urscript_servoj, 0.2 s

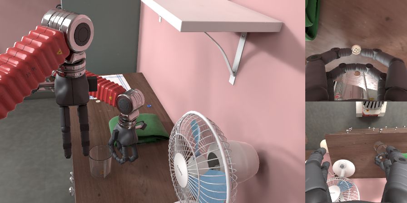R joints 163 37 -114 81 134 -112 -47, 472 -247 320, 0 0 -100, 0 100 0, 126, tips 18 -74 147, 18 74 147, -18 74 147, -18 -74 147. L joints 123 -7 -115 45 -50 88 -22, 629 -58 29, -11 -5 -99, 37 -93 0, 15, tips 18 16 131, 18 -16 130, -18 -6 129, -18 6 129. Torso joints 237. Camera 462 -781 716, 30 81 -51, 95 -29 9
servoj([2.8412, 0.6415, -1.9832, 1.4126, 2.3350, -1.9574, -0.8218]) # right
rq_move(0) # right
set_thumb([0.018, -0.074, 0.147]) # right
set_index([0.018, 0.074, 0.147]) # right
set_middle([-0.018, 0.074, 0.147]) # right
set_ring([-0.018, -0.074, 0.147]) # right
servoj([2.1514, -0.1197, -2.0066, 0.7904, -0.8774, 1.5430, -0.3811]) # left
rq_move(224) # left
set_thumb([0.018, 0.016, 0.131]) # left
set_index([0.018, -0.016, 0.130]) # left
set_middle([-0.018, -0.006, 0.129]) # left
set_ring([-0.018, 0.006, 0.129]) # left
set_torso([0.237])

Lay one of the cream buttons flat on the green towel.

servoj([2.1964, -0.0729, -2.0047, 0.7842, -0.8541, 1.5800, -0.2674]) # left
rq_move(254) # left
set_thumb([0.018, 0.011, 0.129]) # left
set_index([0.018, -0.010, 0.128]) # left
set_middle([-0.018, -0.002, 0.127]) # left
set_ring([-0.018, 0.002, 0.127]) # left
